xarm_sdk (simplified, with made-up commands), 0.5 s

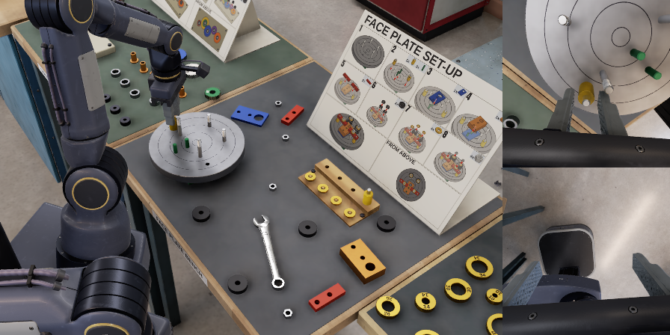R 398 -198 310, 0 0 -100, 0 -100 0, 110. L 53 532 97, 0 0 -100, 11 -99 0, 28. Base. Camera 650 -456 1046, -26 66 -70, 93 36 -1
right.set_servo_cartesian([398.5, -198.2, 310.2, 180.0, 0.1, -0.1])
right.set_gripper_position(850)
left.set_servo_cartesian([52.6, 532.4, 97.4, -180.0, 0.0, 6.4])
left.set_gripper_position(215)
base.move(0.0, 0.0, 0.0)

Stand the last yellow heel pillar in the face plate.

right.set_servo_cartesian([397.8, -198.8, 310.4, 180.0, 0.0, -0.1])
left.set_servo_cartesian([122.5, 526.1, 161.0, -179.9, 0.1, 6.4])
left.set_gripper_position(246)
base.move(0.0, 0.1, 0.0)
